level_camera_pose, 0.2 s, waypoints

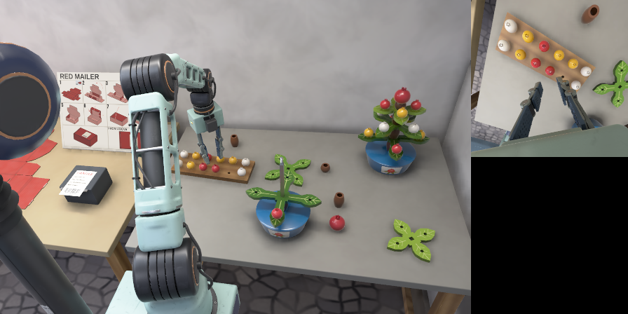R -155 782 947, 0 100 0, 89 0 46, 37. Base. Camera 890, -6 64 76, 99 10 0
R461696487500600500589500546037 B500500500

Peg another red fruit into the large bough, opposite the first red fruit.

R461699491500600501588499547037
